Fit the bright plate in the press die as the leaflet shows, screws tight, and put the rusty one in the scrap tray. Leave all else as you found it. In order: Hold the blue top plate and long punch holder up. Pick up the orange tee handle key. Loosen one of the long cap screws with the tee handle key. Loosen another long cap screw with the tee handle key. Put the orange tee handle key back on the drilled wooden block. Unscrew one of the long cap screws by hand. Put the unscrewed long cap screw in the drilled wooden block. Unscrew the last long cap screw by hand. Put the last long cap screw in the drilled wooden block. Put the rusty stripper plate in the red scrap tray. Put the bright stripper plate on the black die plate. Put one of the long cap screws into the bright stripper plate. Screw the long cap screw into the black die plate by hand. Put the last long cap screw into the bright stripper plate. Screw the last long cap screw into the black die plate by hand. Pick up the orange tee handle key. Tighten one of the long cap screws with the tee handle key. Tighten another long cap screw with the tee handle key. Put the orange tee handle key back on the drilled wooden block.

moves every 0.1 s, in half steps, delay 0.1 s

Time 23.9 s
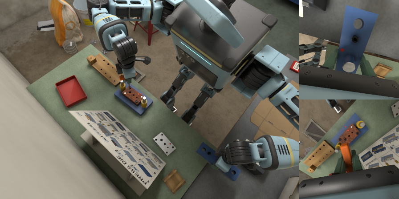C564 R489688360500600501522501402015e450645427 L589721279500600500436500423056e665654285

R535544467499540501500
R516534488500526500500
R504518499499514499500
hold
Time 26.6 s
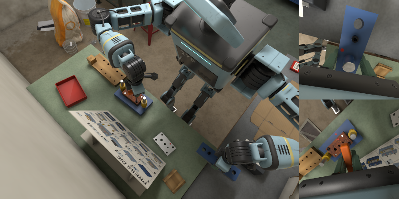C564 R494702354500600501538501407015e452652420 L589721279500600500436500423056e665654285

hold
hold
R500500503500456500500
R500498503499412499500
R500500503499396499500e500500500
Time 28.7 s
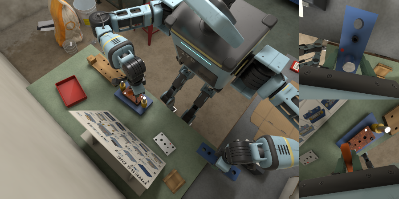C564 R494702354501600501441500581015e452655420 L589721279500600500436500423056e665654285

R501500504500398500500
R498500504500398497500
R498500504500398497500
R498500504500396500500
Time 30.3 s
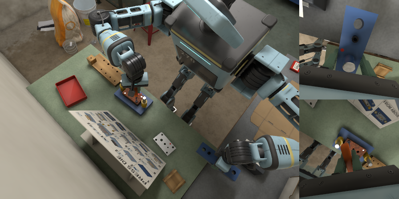C564 R493697355500600501400500497015e452653420 L589721279500600500436500423056e665654285

R495486513500596500500
R495486515499598501500
R495488518499598501500
R492492521500598500500
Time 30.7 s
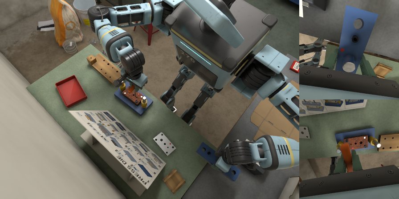C564 R492693358500600500430500572015e451650423 L589721279500600500436500423056e665654285

R489494524500596500500e493488528
R489496526499598501500e493488531
R489498526499598501500e495490530
R489500526500596500500
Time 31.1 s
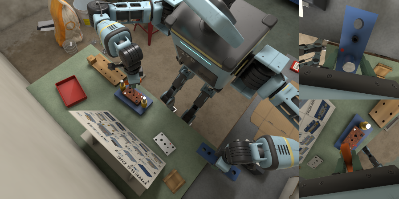C564 R490693363500600499497501600015e450648430 L589721279500600500436500423056e665654285

R489500526500598500500
R489504526500598500500
R489504526500598500500e498492527
R488502525501598501500
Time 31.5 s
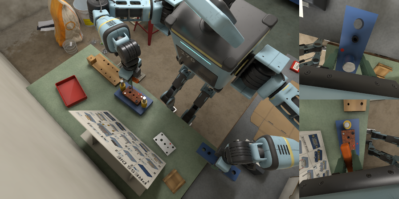C564 R488693367500600499558501581015e449647434 L589721279500600500436500423056e665653285

R491502525501598501500
R494504522500598500500
R491504519500596500500e499496520
R492504518501596501500e499490517
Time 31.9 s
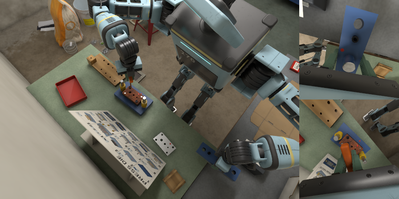C564 R485694372500600500599500511015e448646441 L589721279500600500436500423056e665654285

R494502517501598501500e499490517
R497500514500598500500e501492513
R497500511500596500500
R497500508501592501500
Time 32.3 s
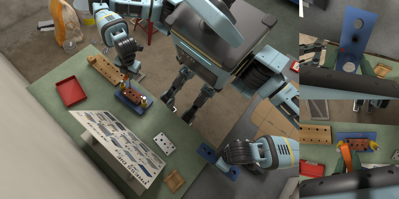C564 R484695374500600501586500448015e448644443 L589721279500600500436500423056e665654285

R497500508501586501500
R498500507499564501500
R498500507499540501500
R500500506500520500500
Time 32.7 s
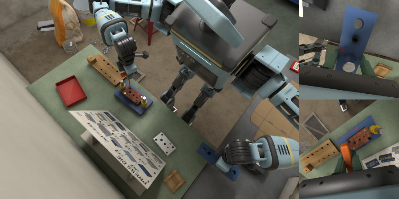C564 R484695376500600501543501410015e448644445 L589721279500600500436500423056e665654285

hold
hold
R501510504500498497500
R504518504500498494500
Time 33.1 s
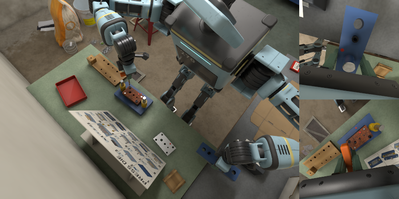C564 R484696376501600501540501408015e448645445 L589721279500600500436500423056e665654285

R504522504499500493500
R501520504499500493500
R501514504e501500501
R500508503e501496499
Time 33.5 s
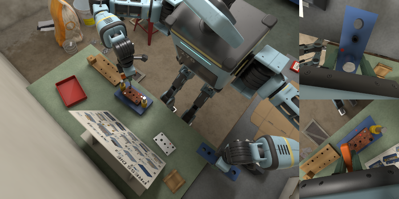C564 R484700376506600501540499408015e448647446 L589721279500600500436500423056e665654285

R500506503500500500500
R500508503
hold
hold
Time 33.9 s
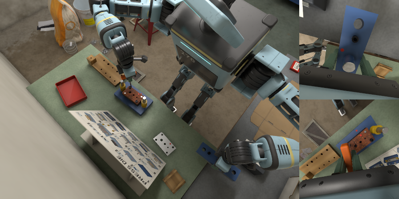C564 R484701376506600502540499408015e448647446 L589721279500600500436500423056e665654285

R501502504500492500500
R501502504500488500500
R501502504500504500500
R498502504500520500500
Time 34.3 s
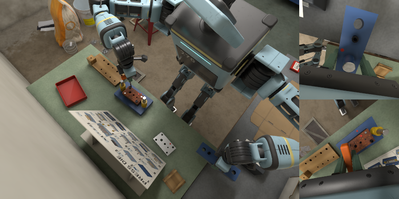C564 R484701376505600502544499410015e448647446 L589721279500600500436500423056e665654285

R498502504500504500500
R497502503500484500500
R499502501500496500500
R501502501500518500500
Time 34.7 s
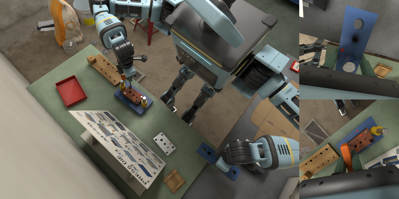C564 R484701376506600502542499409015e448648446 L589721279500600500436500423056e665654285

R500502503499512501500
R500502503499494501500
hold
R500502503500496500500
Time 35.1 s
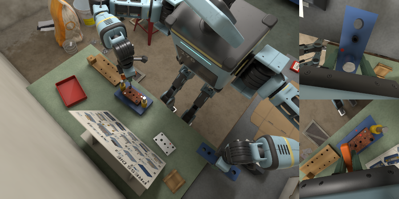C564 R484701376505600502540499408015e448648446 L589721279500600500436500423056e665654285

hold
hold
R501502504500486500500
R501502504500478500500
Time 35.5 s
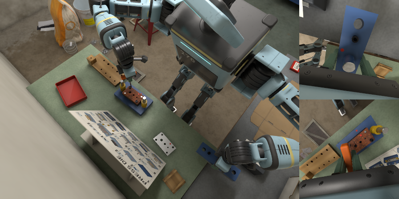C564 R484701376505600502544499410015e448648445 L589721279500600500436500423056e665654285

R500502506500510500500
R497502506500540500500e500494511
R498502504500506500500
R499502501500466500500
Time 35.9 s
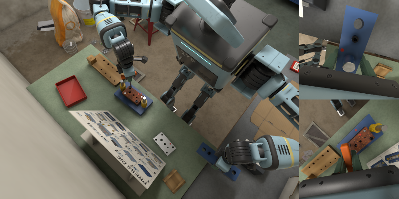C564 R484701376506600501538499407015e448647446 L589721279500600500436500423056e665654285

R500502500500494500500
R500502500500536500500
R501502501499522501500
R501502504499488501500
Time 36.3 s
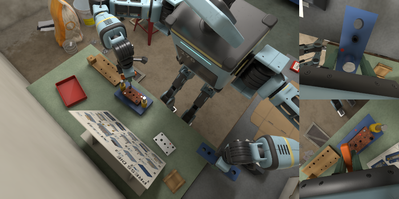C564 R484701376506600502533500406015e448648446 L589721279500600500436500423056e665654285

R498502504499482499500
R498502504
hold
hold
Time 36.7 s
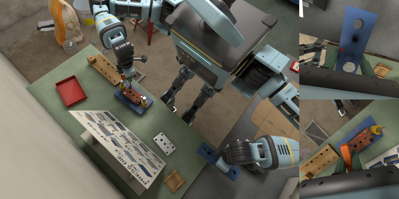C564 R484701376506600501540499409015e448648446 L589721279500600500436500423056e665654285

R500494503
R500486503
R500476503
R500470503
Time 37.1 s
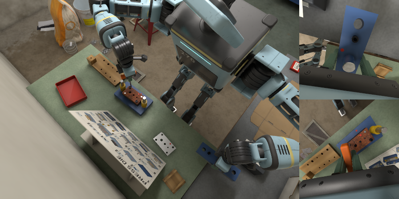C564 R484699376506600502540499409015e448647446 L589721279500600500436500423056e665654285

R500472503
R500480503
R500490503
hold
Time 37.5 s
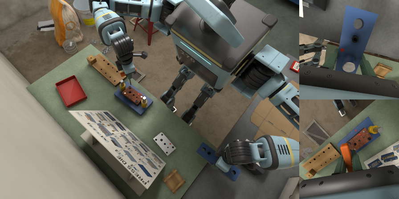C564 R484695376506600502540499409015e448645446 L589721279500600500436500423056e665654285

hold
R500510503498500504500e502496496
R500522503498500507500e500498497
R497526503497500508500
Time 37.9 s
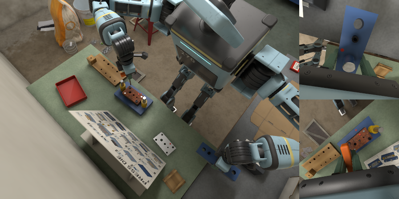C564 R484696376504600501540500408015e448645446 L589721279500600500436500423056e665654285

R499526501498500507500
R500520503500502506500
R500512503
R500506503
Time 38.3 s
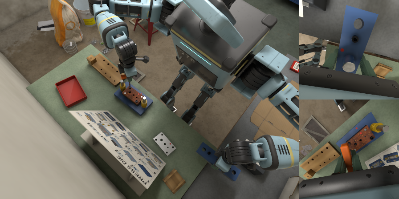C564 R484701376499600501540501408015e448646445 L589721279500600500436500423056e665654285

R500506503
hold
hold
hold
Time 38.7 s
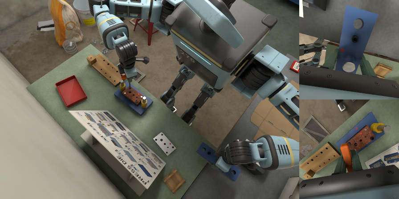C564 R484702376499600501540501408015e448647445 L589721279500600500436500423056e665654285

R500500503499456499500
R500500503499414499500
R500500503499400499500e501504499
R500500503500398500500
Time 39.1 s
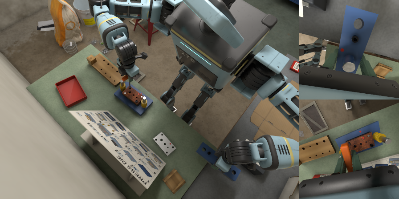C564 R484702376499600500579501439015e448648445 L589721279500600500436500423056e665654285

R500500503500398500500
R500500503499400499500e500502503
R500500503500400497500
R500500503500400497500
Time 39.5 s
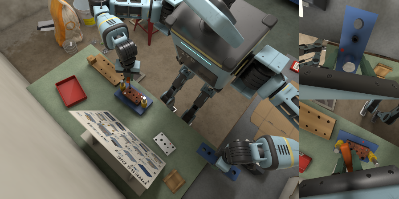C564 R484702376500600500600500502015e448648445 L589721279500600500436500423056e665654285

R500500503500398500500e500502500
R500500503499398499500
R500500503500398497500
R500500503501398499500
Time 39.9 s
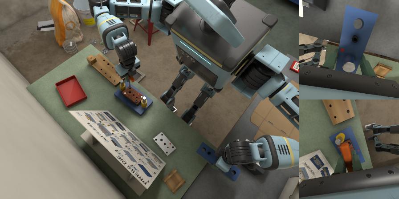C564 R484702376500600500563500578015e448650445 L589721279500600500436500423056e665653285

R501500504500400500500e500498500
R501500504499400499500
R500500503500400497500
R500500503501400499500
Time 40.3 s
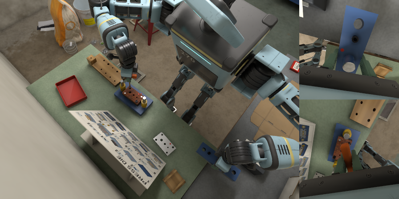C564 R484702376500600500491500600015e448650445 L589721279500600500436500423056e665653285

R500502503501398499500e500500497
R501502504501398499500
R501502504501400499500
R498502504501398499500
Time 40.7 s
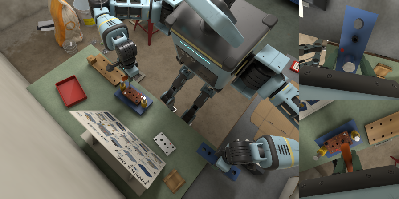C564 R484702376499600501431499572015e448651445 L589721279500600500436500423056e665653285

R498502504501398499500e499504501
R498502504501400499500
R500502506500400500500
R500502506500406500500e501498499 L499480501
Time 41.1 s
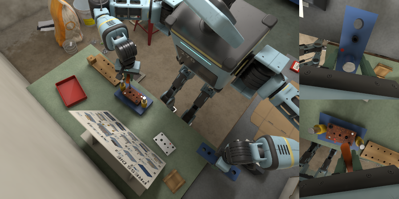C564 R484702376500600500400500493015e448652445 L589721279500600500436500423056e665654285

R498502504501442499500
hold
hold
hold
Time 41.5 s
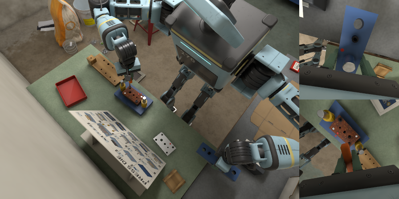C564 R484702376500600501405500468015e448652445 L589721279500600500436500423056e665654285

R501486504
R498468504501504501500
R494438508501516501500
R488420514500534500500
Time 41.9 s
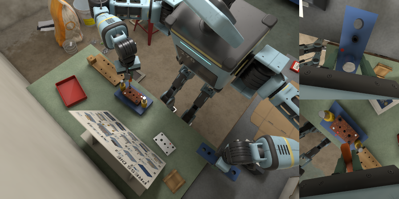C564 R483695376499600501404500474015e448648445 L589721279500600500436500423056e665654285

R468422530499558499500
R446436548500576500500e506472565
R430462560500586500500e510484581
R423484566500590500500e514500585
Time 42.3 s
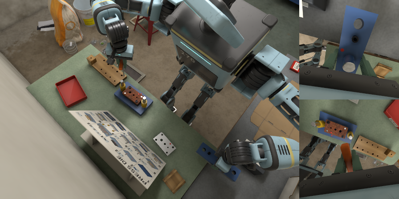C564 R473681385500600501404500527015e450643457 L589721279500600500436500423056e665654285

R420500569500590500500e517512586
R420510569500590503500e521514581
R421520568501588501500
R423526566500588500500
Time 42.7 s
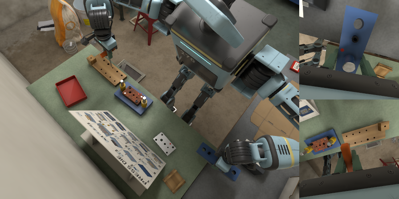C564 R455683399501600500443500582015e454646475 L589721279500600500436500423056e665653285

R423532566500590500500
R423532566500590503500
R424532565500588503500
R425534564501588501500
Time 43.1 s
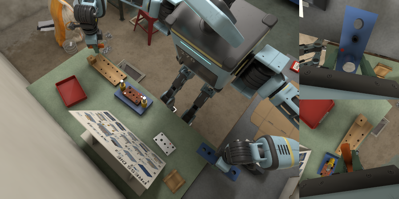C564 R437690413501600499508501600015e459650487 L589721279500600500436500423056e665653285

R430534562501586501500
R436530557500578503500
R450520543499558501500
R471510527500534500500
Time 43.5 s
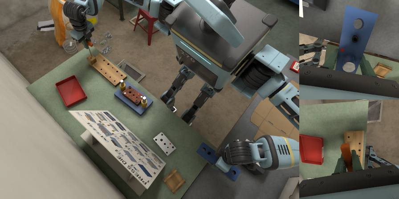C564 R424697424500600500559500581015e462652491 L589721279500600500436500423056e665653285

R485502514501516501500
hold
hold
R501500501
R501502501
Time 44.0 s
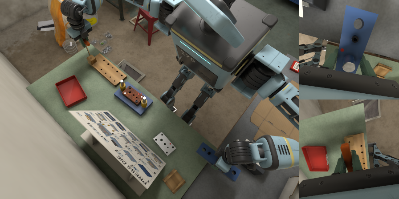C564 R421697426500600500567500574015e462653492 L589721279500600500436500423056e665653285

R501512501
R501520504
R503524506
R501524504499500501500
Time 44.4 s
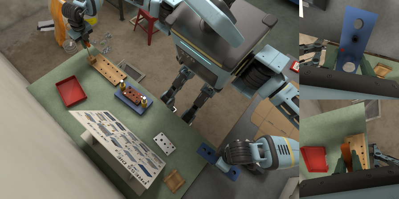C564 R422700426500600500567500574015e462653492 L589721279500600500436500423056e665653285

R500520503
R500514503
hold
hold
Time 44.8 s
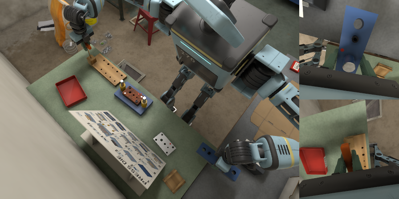C564 R422704426500600500567501574015e463654493 L589721279500600500436500423056e665653285

hold
R500510503
R500522503
R500538503
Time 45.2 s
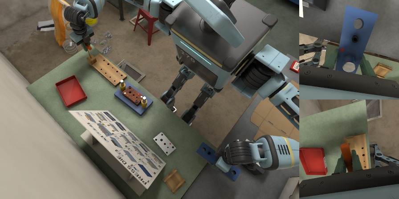C564 R422707426499600500567501574015e463654493 L589721279500600500436500423056e665653285

R500548503
R500542503
R501528504
R501514504
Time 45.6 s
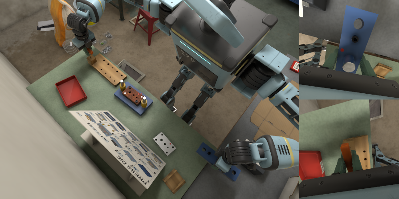C564 R422715426500600499567501574015e463655493 L589721279500600500436500423056e665653285

hold
hold
R500498503500500500519
hold
hold
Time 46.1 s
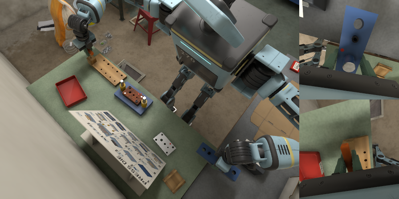C564 R422716426499600500567501574025e463655493 L589721279500600500436500423056e665653285

hold
hold
hold
hold
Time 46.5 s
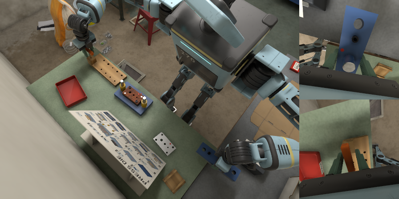C564 R422716426499600500567501574034e463655493 L589721279500600500436500423056e665653285

R499486501
R499470501
R500452503
R503440503500502500486
